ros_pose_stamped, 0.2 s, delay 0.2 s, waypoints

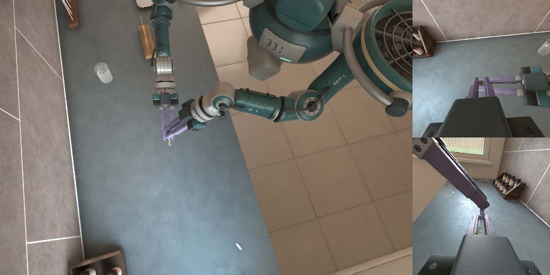R 451 -179 132, 77 54 -34, 57 -82 0, 14. L 451 -173 183, 47 -47 -74, -71 -71 0, 11. Camera 647 17 931, -30 -10 -95, -50 86 7
right_pose: {position: {x: 0.4505, y: -0.1787, z: 0.1318}, orientation: {x: -0.782, y: -0.246, z: -0.546, w: 0.172}}
right_gripper: {position: 0.0136}
left_pose: {position: {x: 0.4506, y: -0.1725, z: 0.1832}, orientation: {x: 0.863, y: -0.356, z: 0.331, w: 0.138}}
left_gripper: {position: 0.0112}

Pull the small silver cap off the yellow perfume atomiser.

right_pose: {position: {x: 0.4500, y: -0.1790, z: 0.1067}, orientation: {x: -0.782, y: -0.246, z: -0.547, w: 0.173}}
right_gripper: {position: 0.0000}
left_pose: {position: {x: 0.4498, y: -0.1197, z: 0.1470}, orientation: {x: 0.863, y: -0.357, z: 0.330, w: 0.138}}
left_gripper: {position: 0.0003}
